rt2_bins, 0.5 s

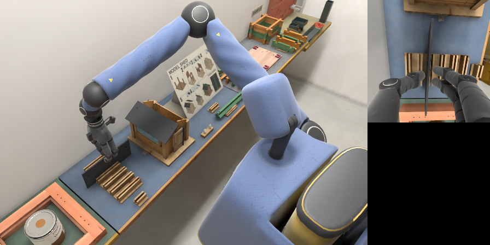R 625 275 122, -5 -1 -100, -99 -16 5, 17, tips 0 -20 177, 15 19 178, -15 19 178. Base. Camera -148 535 1066, 53 -47 -70, -65 -76 2

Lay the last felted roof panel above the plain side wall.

0 128 128 118 128 128 128 255 128 135 128 128 121 128 128 123 128 128 128 128
